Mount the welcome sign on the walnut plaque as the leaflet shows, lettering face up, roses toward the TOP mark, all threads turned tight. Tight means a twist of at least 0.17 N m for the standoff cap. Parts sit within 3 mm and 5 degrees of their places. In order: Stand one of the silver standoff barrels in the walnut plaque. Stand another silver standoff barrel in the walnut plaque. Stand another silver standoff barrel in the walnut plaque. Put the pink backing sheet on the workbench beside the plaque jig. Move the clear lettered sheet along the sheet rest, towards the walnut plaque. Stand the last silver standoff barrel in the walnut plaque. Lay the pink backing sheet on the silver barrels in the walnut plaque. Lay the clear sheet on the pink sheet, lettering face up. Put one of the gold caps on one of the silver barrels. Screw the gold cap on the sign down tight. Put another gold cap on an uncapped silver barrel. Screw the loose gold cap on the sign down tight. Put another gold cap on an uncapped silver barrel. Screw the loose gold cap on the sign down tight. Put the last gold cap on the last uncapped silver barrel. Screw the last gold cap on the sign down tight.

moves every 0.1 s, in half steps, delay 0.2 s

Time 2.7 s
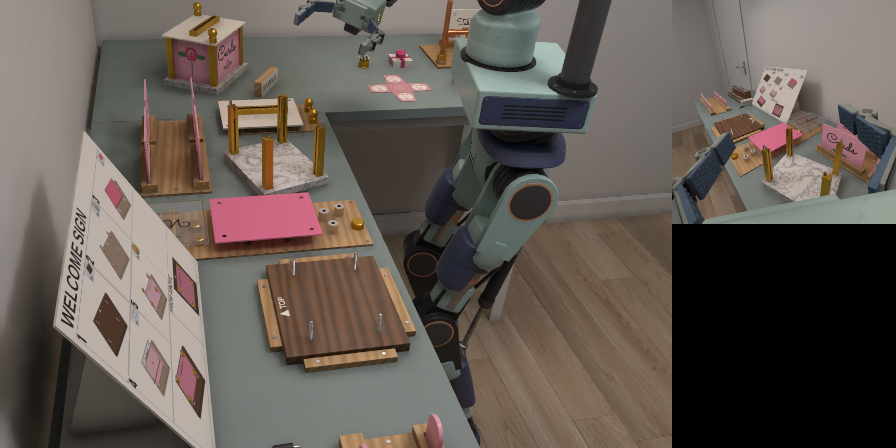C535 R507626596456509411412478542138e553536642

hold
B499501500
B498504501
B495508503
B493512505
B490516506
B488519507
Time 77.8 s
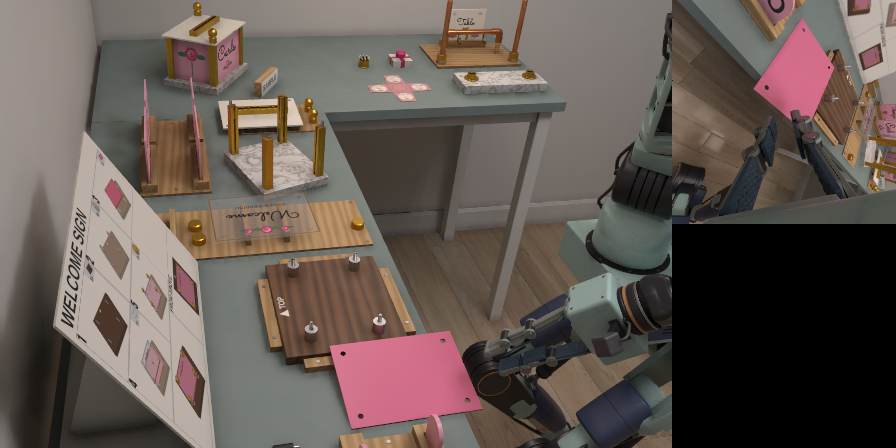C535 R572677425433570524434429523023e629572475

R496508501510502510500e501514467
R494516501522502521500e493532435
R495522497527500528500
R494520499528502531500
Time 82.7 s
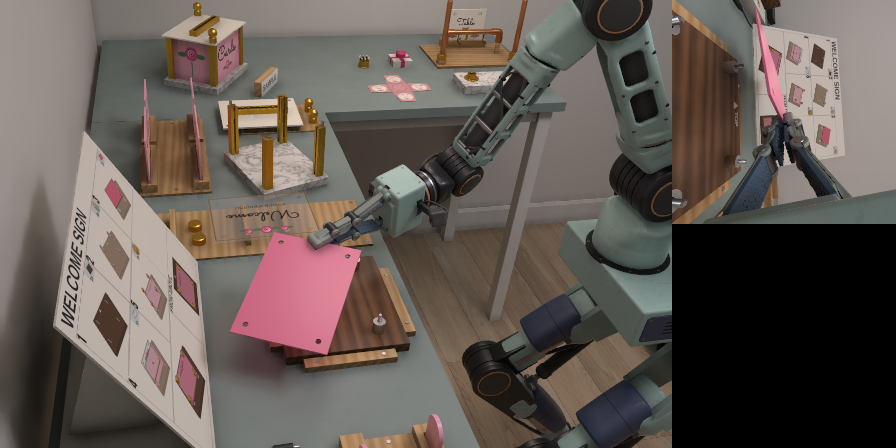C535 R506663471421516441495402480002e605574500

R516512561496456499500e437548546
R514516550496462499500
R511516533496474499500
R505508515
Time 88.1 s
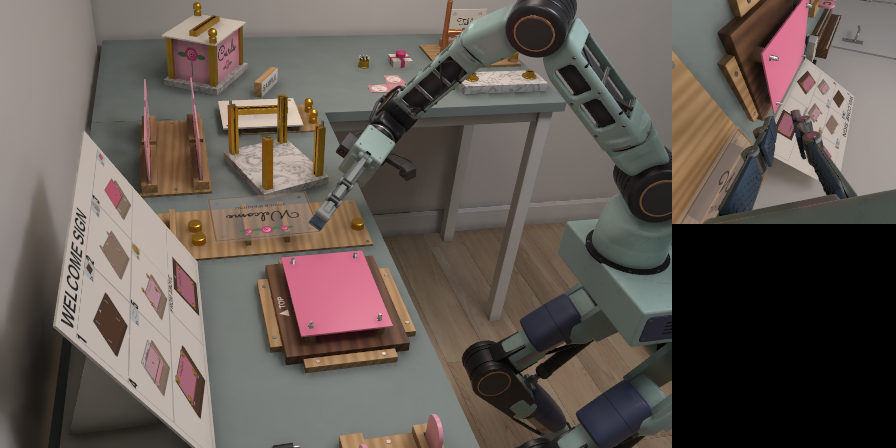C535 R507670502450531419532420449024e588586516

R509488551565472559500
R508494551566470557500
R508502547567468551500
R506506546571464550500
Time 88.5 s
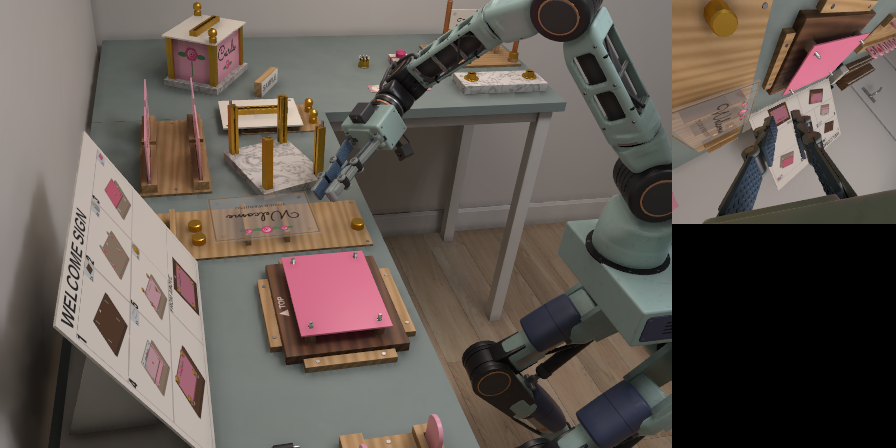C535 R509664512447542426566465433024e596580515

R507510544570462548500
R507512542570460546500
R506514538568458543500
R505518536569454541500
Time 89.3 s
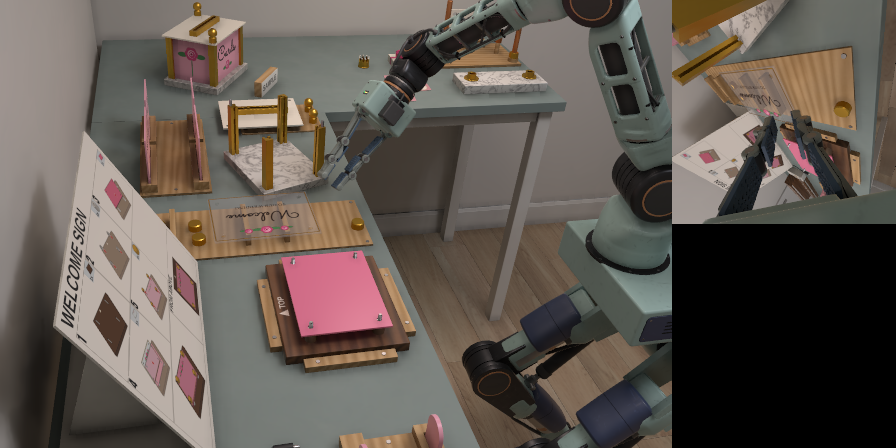C535 R512669531443568454573568509024e605574513

R500506508517488508500
hold
hold
hold
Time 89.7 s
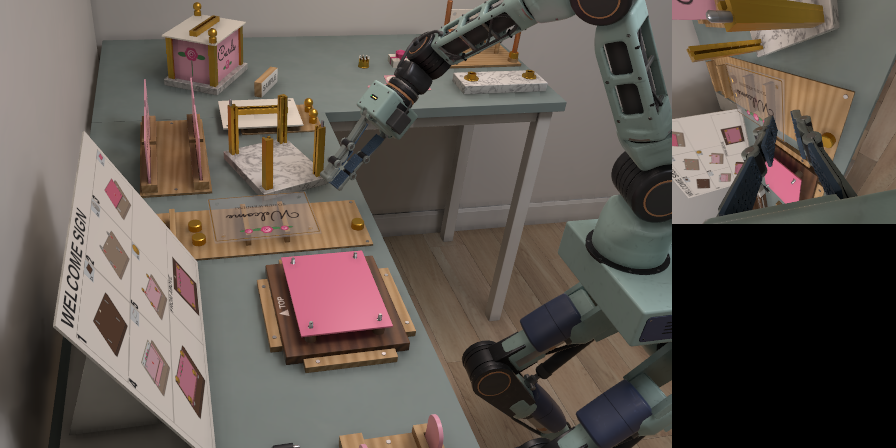C535 R513671534441571461560571537024e607573512

R494510499484498507500
R486520497471496512500
R482528500464496515500
R482526498462496516500
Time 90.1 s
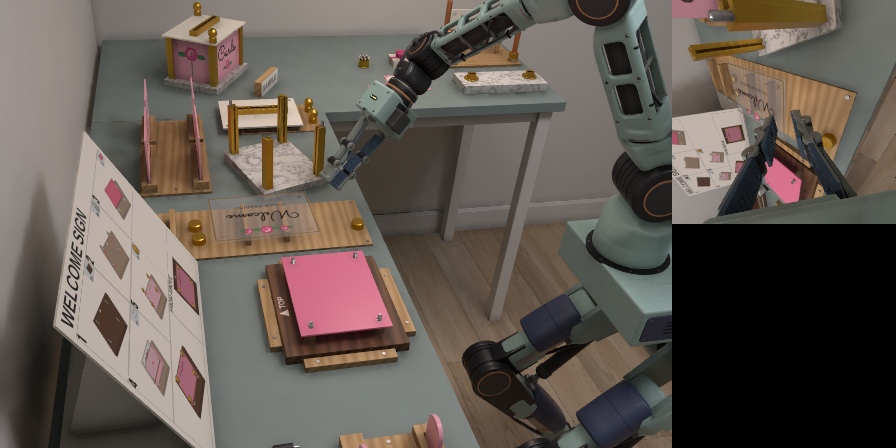C535 R513671534441570460559571538024e605574513

R482524498466496513500
R479522493473496511500
R479518485482498506500
R479516481
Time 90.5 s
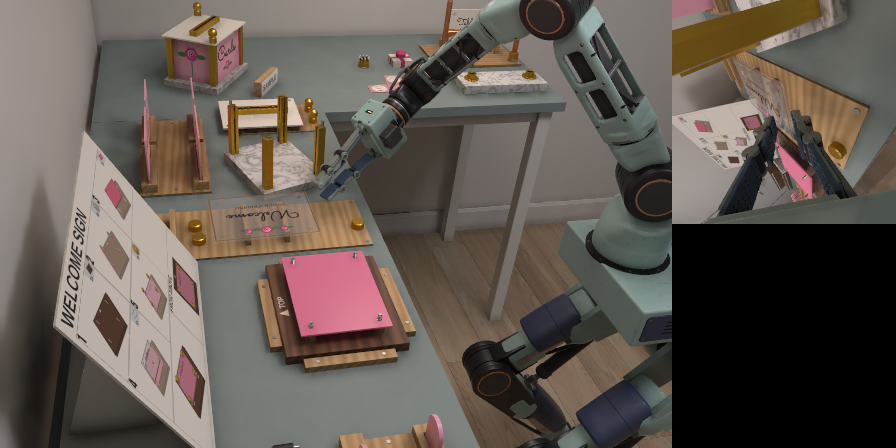C535 R508677534435548441549586517024e592584524

R480514479
R481512482
R488508489
hold
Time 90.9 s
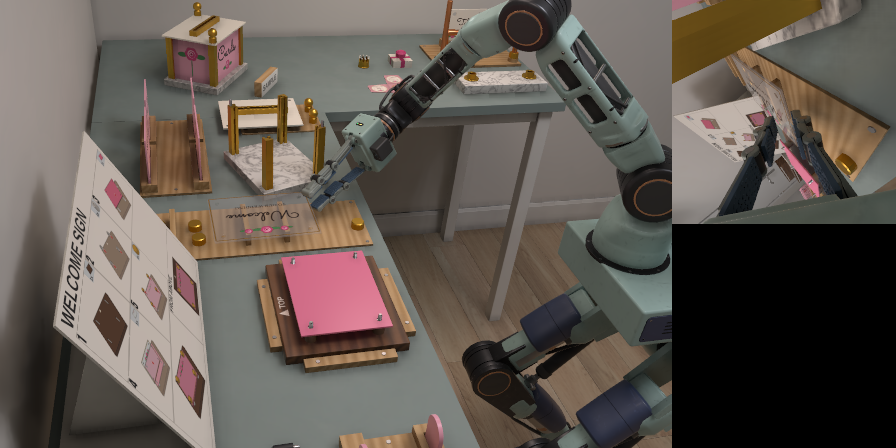C535 R504681531435542437546588511024e587589526

hold
hold
R500500500500500500476
hold
hold
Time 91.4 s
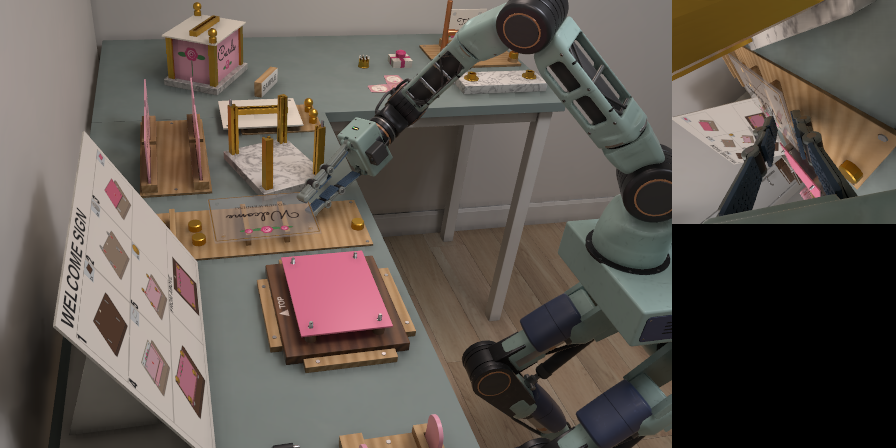C535 R502682529435542437546588511024e586590526

hold
hold
hold
R500490500499500506500
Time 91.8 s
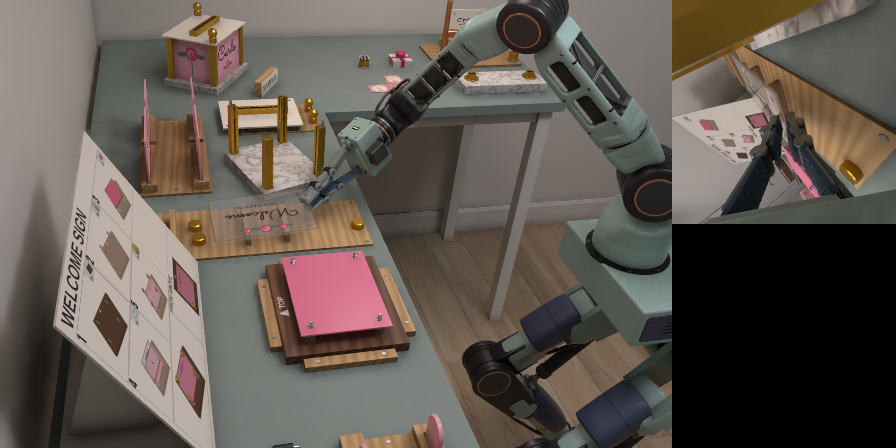C535 R502681529434541437546588511008e586590526

R500468500494500517500
R501450496493502523500
R500444490494506527500
R498448469495518523500
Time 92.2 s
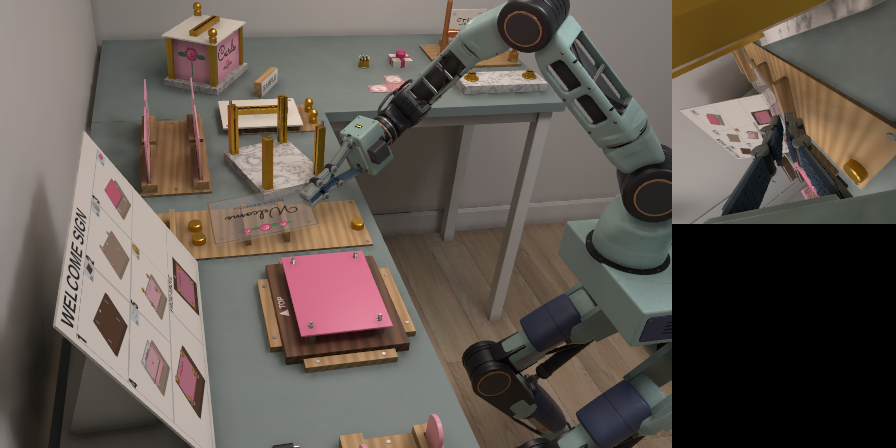C535 R502678529432535436539592509005e587589527

R493458445497532516500
R491470427500540508500
R492478421501544504500
R494482423501542504500
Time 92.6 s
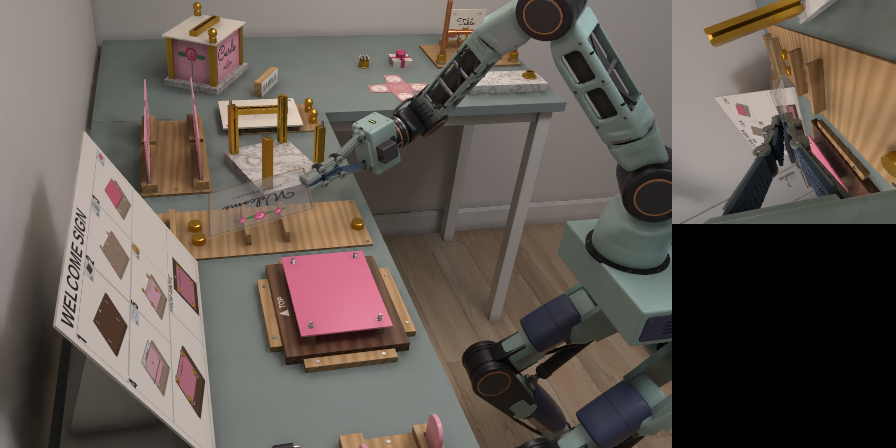C535 R501668523419522446524597502002e594582523

R496484425500542502500
R495484427500542502500
R499484428500540502500
R503486431499538504500
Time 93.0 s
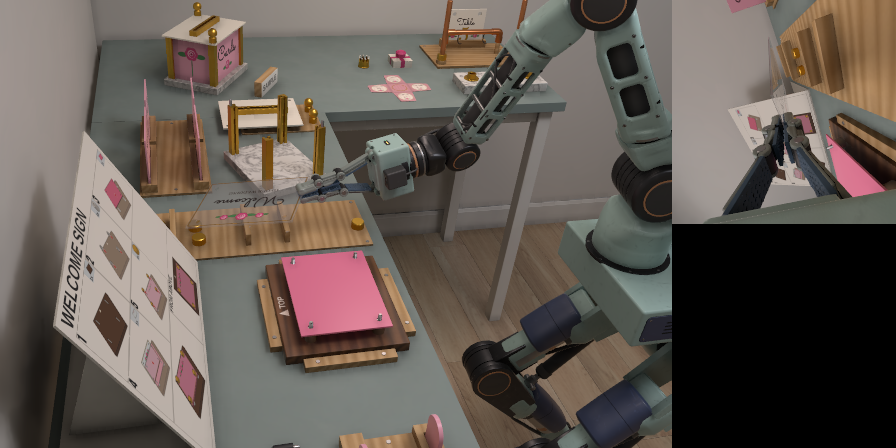C535 R500664506405520475522597495002e606573507

R508490432499538504500
R513490429500540502500
R520492425500542502500
R527494420498542502500
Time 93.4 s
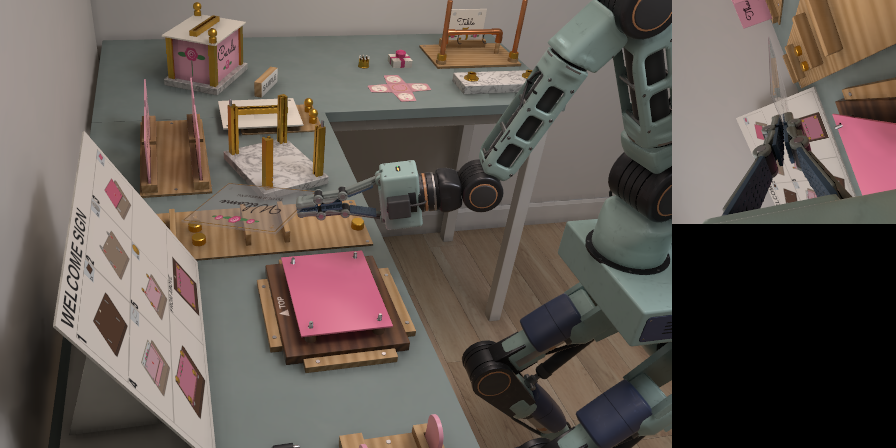C535 R501662492402519501519598490002e612572493

R534496417498544502500
R541498413498544502500
R546502412500544502500
R547502416500542502500
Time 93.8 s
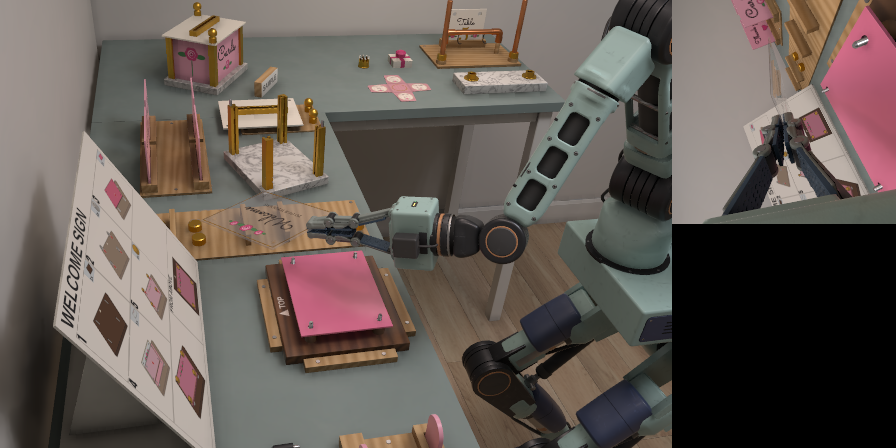C535 R507660472408520535514597483002e613576477

R547502414498542500500
R547502416498542500500
R537508434500532502500
R526514454500522502500
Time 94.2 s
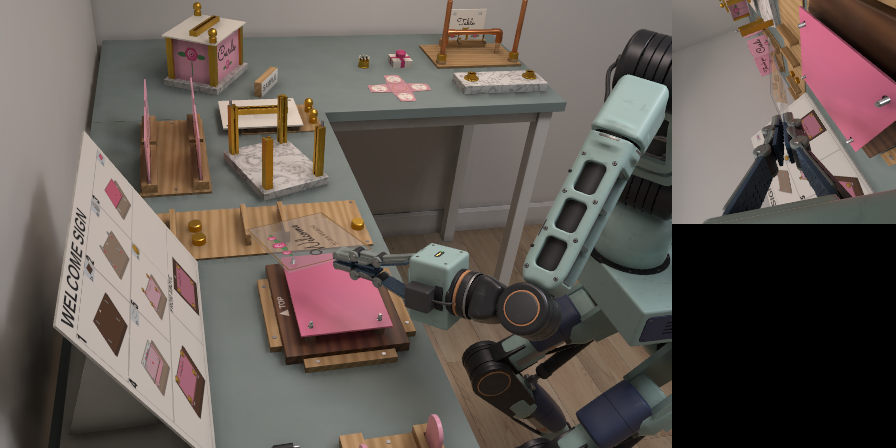C535 R517661453425521562509597478002e610587460

R512510482
R503504495
R498500502502500502500
hold
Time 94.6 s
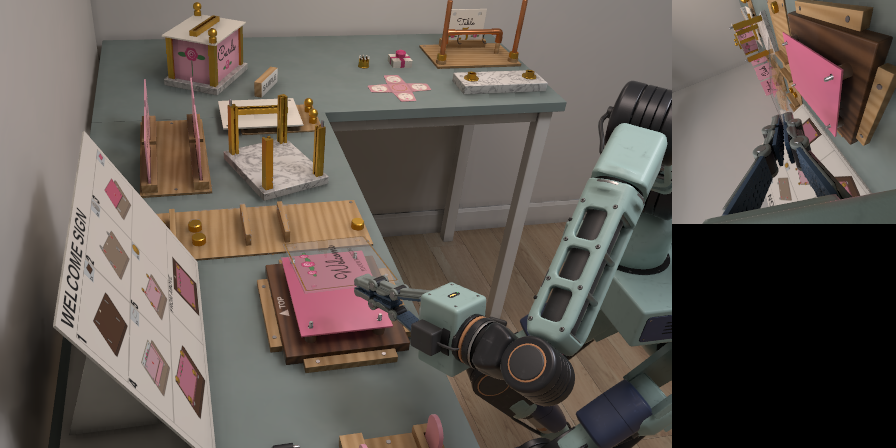C535 R524663442437522575506597476002e607598450

hold
R498510502502500500500
R494526501505502503500
R494532501
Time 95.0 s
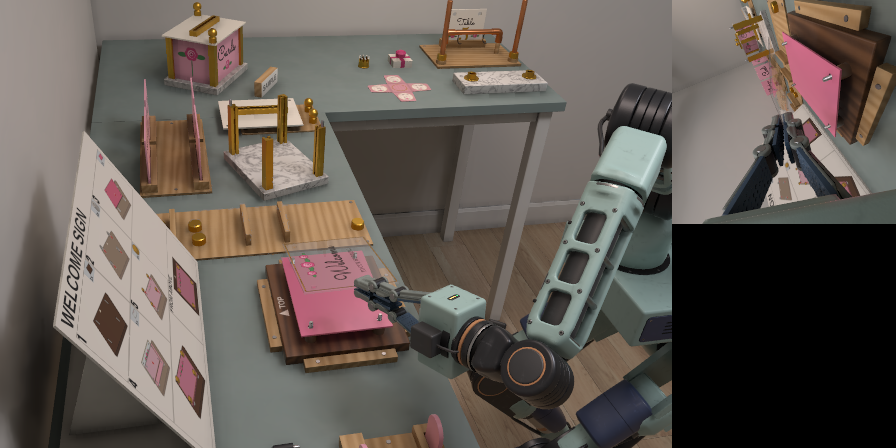C535 R523663442437521575505597476002e607598449

R496526499503500503500
R500516500
R502510498
R503504497
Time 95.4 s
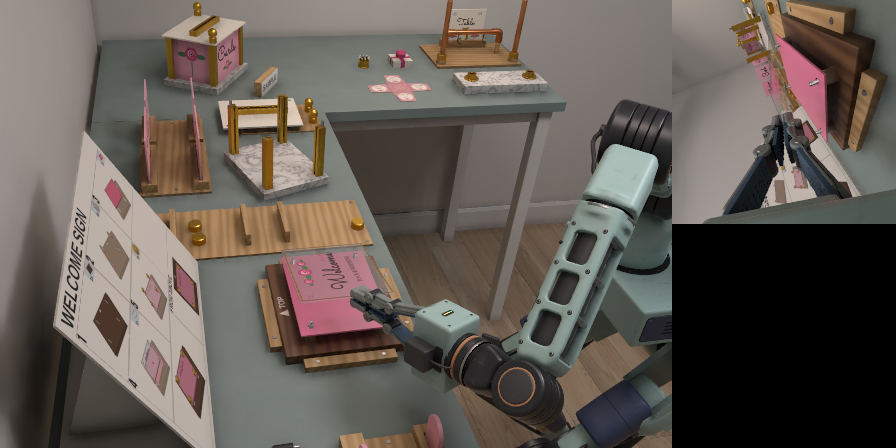C535 R522669442437518576503598479002e605603447

R503502497
R502504498
R500506500
hold
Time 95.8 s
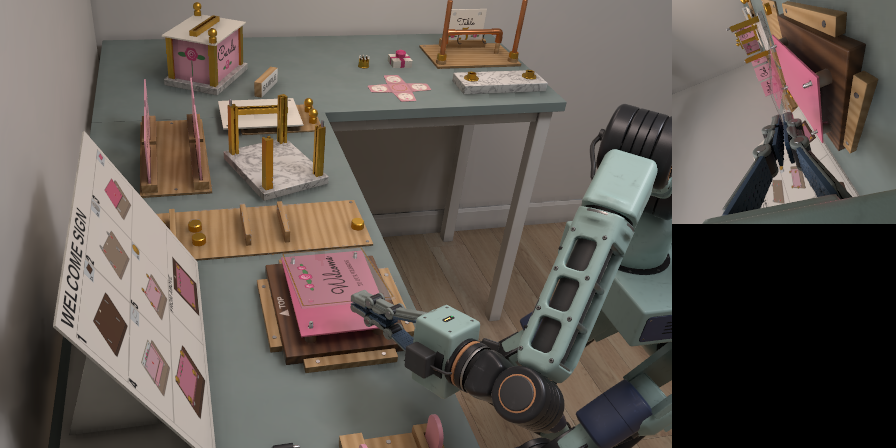C535 R523671441437518576503598479002e605604446

hold
R500500502
hold
R500500500500500500518
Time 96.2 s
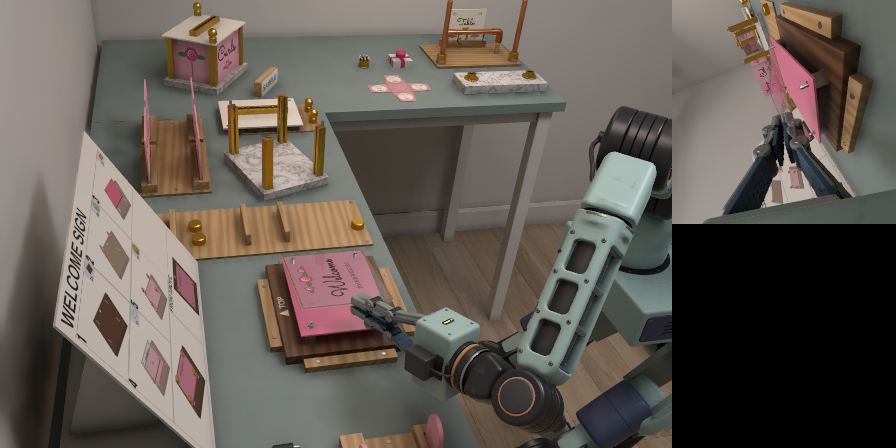C535 R523671441437518576503598479002e605605446

R500498500
hold
hold
hold
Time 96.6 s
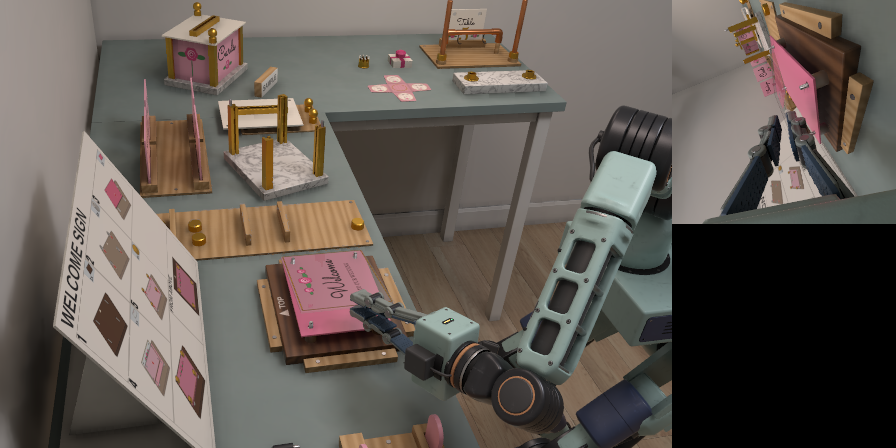C535 R523671442437518576503598479012e605605446

R500502500490500498500
R500504502475500495500
R500504502465500492500
R502506502463500490500
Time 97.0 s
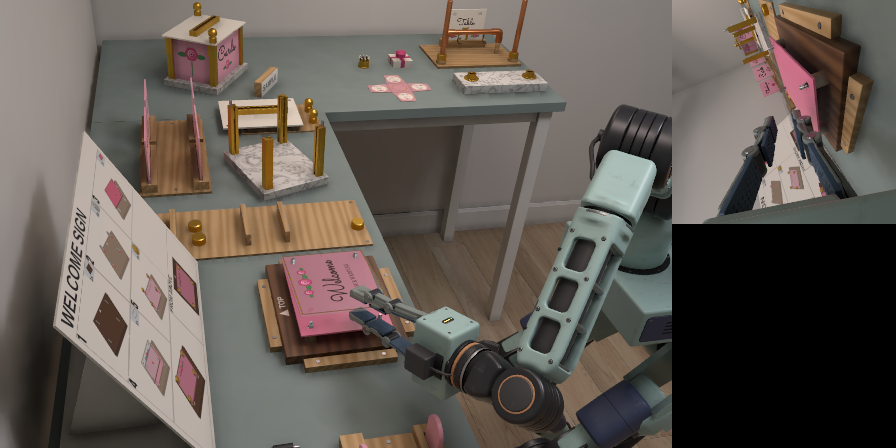C535 R523672441437521575503597476024e605604447

R500506500465500490500
R500504500467500493500
R501506496478500495500
R502508490490500498500
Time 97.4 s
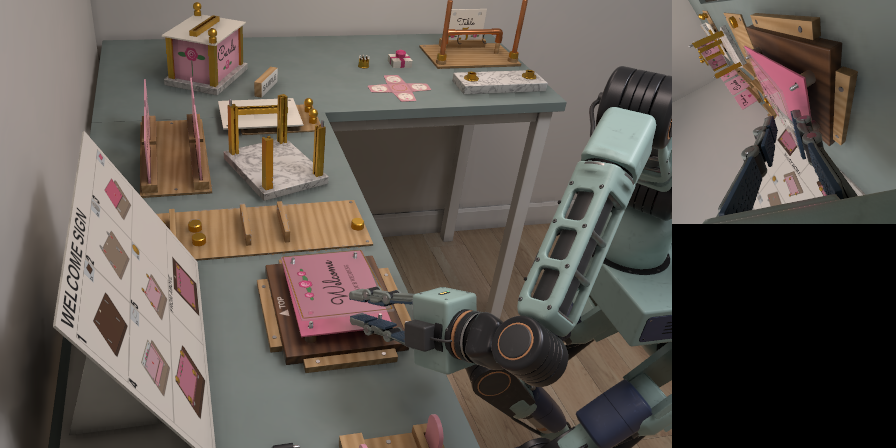C535 R523673442439543567509587452024e605594456

R503514488
R503512488
R503508486e505508487
R504506482
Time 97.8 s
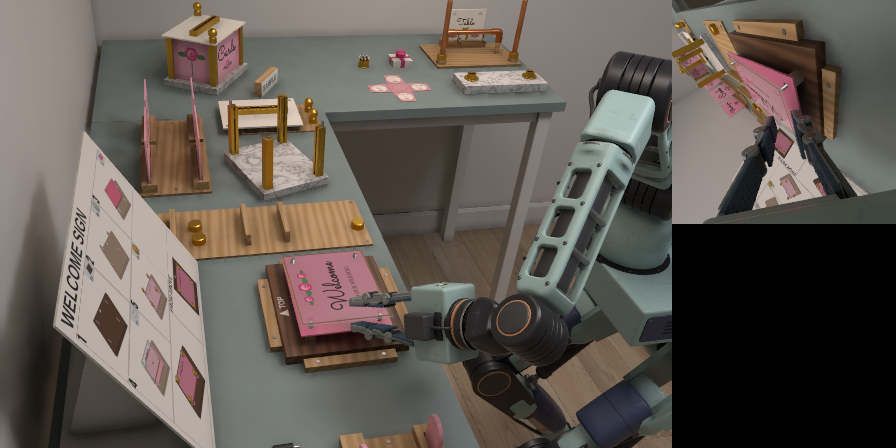C535 R523675440440551562511581443024e605591458

R505504475
R507500469
R505498477
R502498490
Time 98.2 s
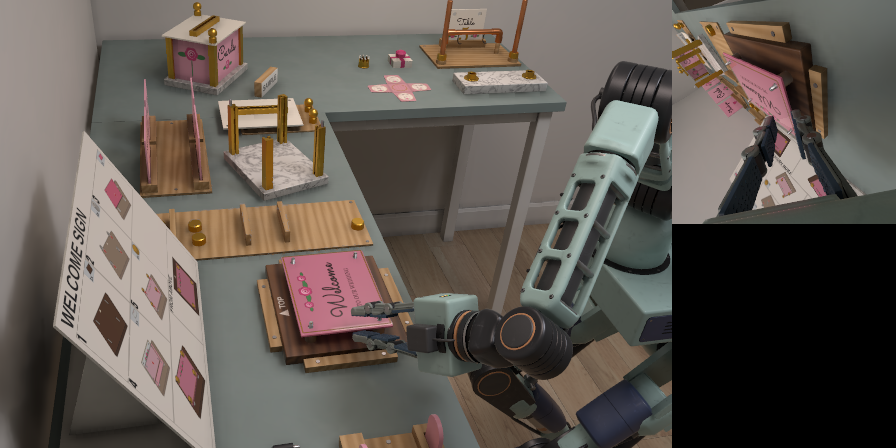C535 R524676436440551562511582443024e606594455

hold
hold
R499492506508482500500
R499482512520464500500
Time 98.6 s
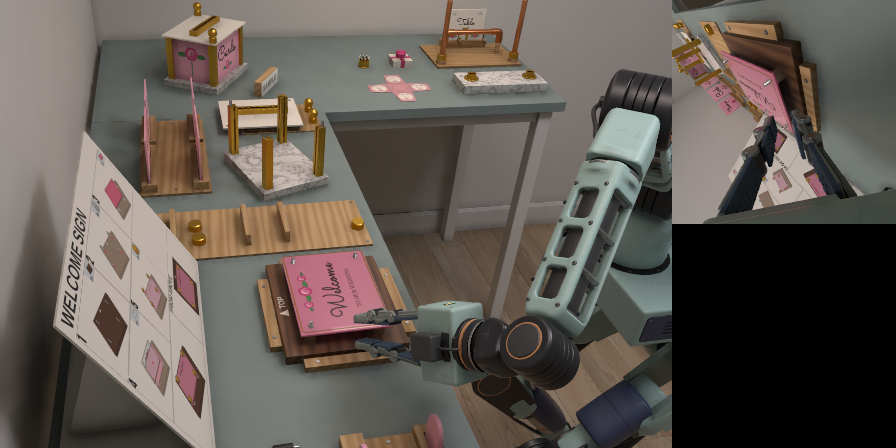C535 R525676433440551562511582443024e606595454

R503474517527452500500
R500474518529448500500
R499472522531444500500
R499474524531446498500
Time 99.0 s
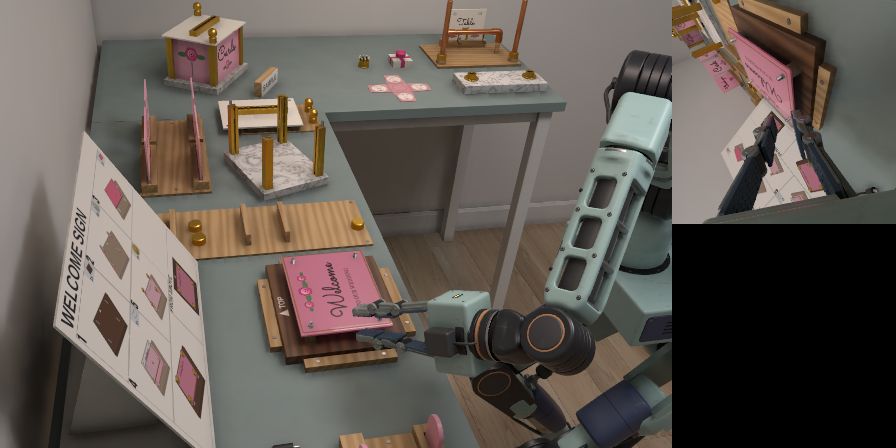C535 R525672435427544553522588457024e610588458

R501474541530446494500
R502476558529446490514
R506478575528446485500
R506484585528448482500
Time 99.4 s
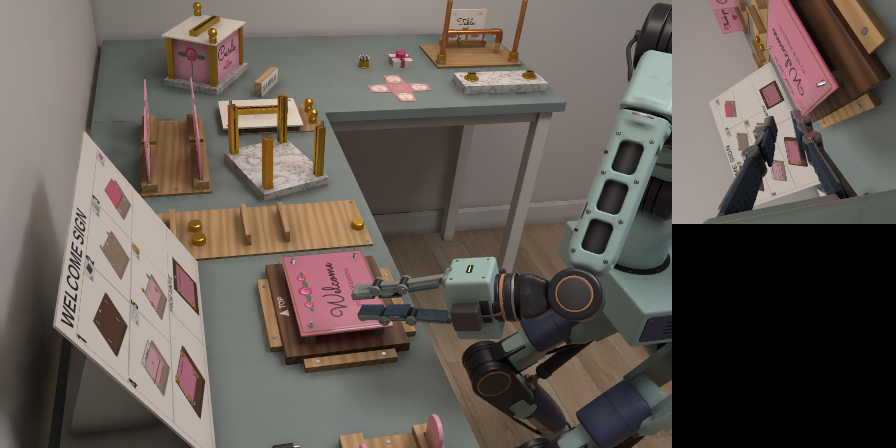C535 R524667441411535527534594490024e619576471

R508490598527454481500
R509496602523462480500
R510502604523468478500
R510506606525470479500
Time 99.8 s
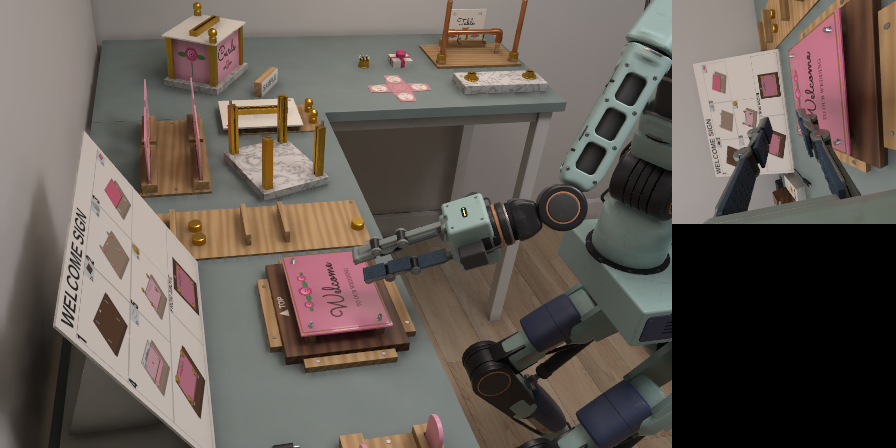C535 R526663460410543500542588524038e632565495

R508512604529472480500
R508518606535472479500
R507520602538474477500
R506522597540474476500
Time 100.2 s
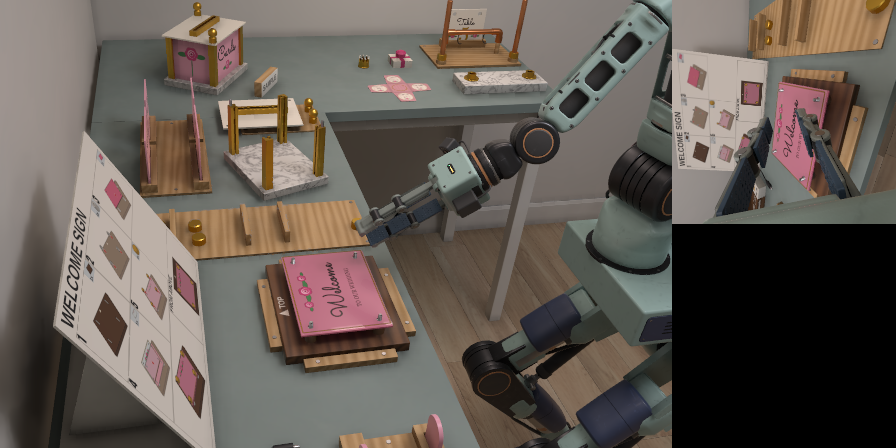C535 R528664482419558489546574550038e645563509

R506526587544472475500
R504528577549472474500
R501530572551474474500
R501528570549476474500
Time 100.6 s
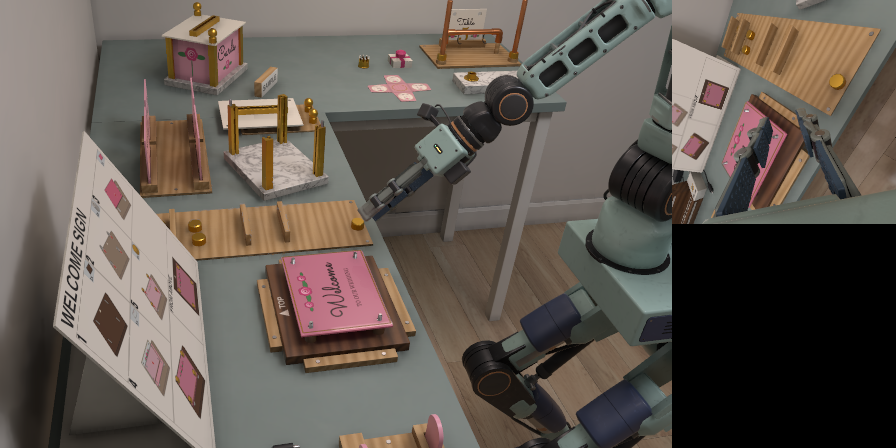C535 R530668503433574493543546578038e646563513

R502522558541478478500
R501514543532484484500
R501508523518492492500
hold
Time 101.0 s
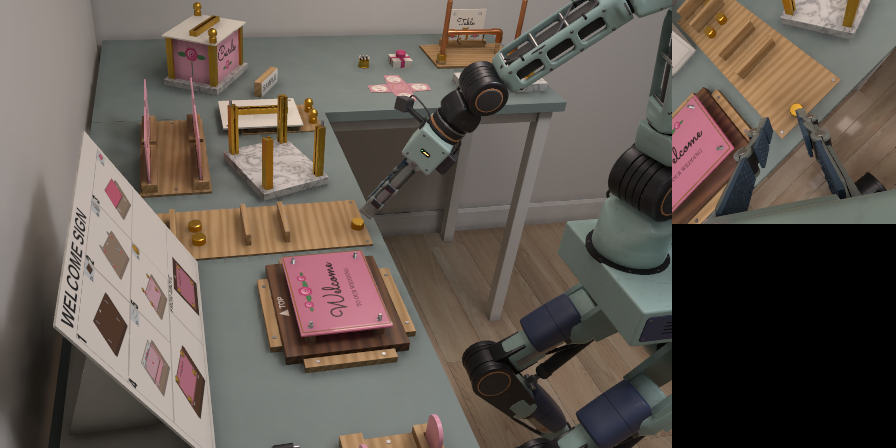C535 R531673516446584508533512594038e639563508

hold
hold
hold
R492514500
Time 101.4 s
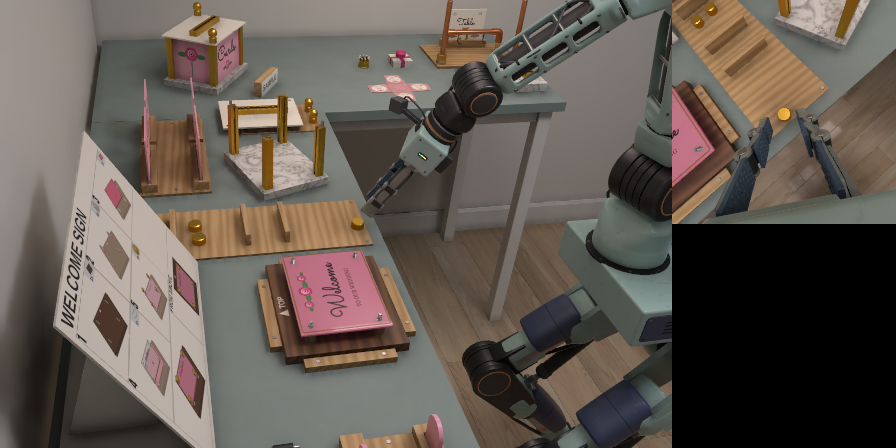C535 R531675520450586514528500596038e637563507

R485528503
R481536504
R480534506
R483530504
